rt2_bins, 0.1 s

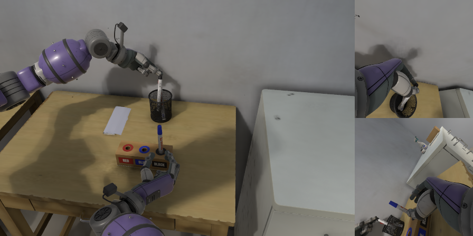R 549 48 841, 54 84 0, 84 -54 -5, 25, tips 15 27 124, 24 67 126, 6 66 125, -10 40 67. L 718 324 909, 55 -68 -49, -52 -74 44, 0, tips 15 -37 125, 16 -59 126, 6 -44 66, -10 -41 59. Base. Camera 280 -439 1428, 43 64 -63, 83 -56 0

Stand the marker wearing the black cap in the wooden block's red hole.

0 128 128 128 128 128 128 188 128 128 128 128 128 128 128 128 128 128 128 128 127 125 137 135 123 121 255 128 128 128 128 128 128 128 128 128 128 128 128 128 128 128
